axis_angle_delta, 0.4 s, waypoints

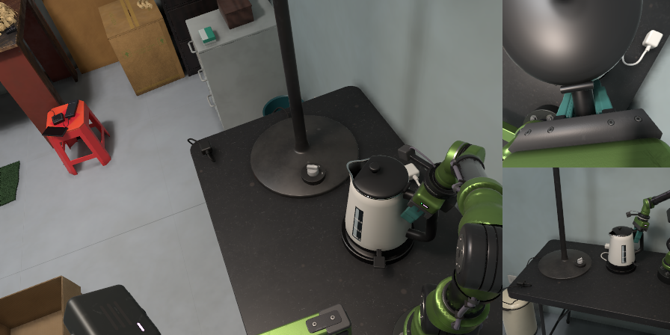R 234 -75 168, 27 21 -94, 56 -83 -2, 28. Camera -231 280 1012, 66 -6 -75, -30 -94 -19

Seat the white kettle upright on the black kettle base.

position: -0.1 0.0 0.4; rotation: 0.32 -0.95 0.03 1.8; gripper: 0.0
